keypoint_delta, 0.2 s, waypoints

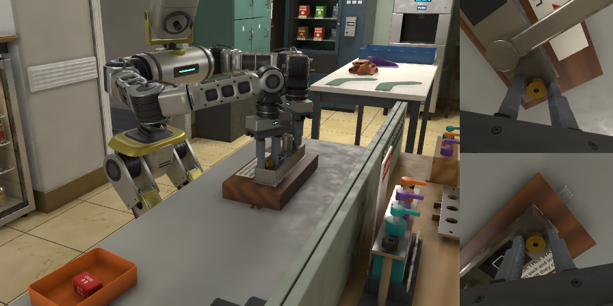R 96 394 1020, 1 100 -1, -83 0 -56, 33. L 188 392 1199, 0 100 0, -34 0 94, 33. Base. Camera 493, 0 34 94, 100 0 0

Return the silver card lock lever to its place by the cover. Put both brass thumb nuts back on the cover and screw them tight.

R501499500483500516516500485 L500500501482500487520500510 B500500500
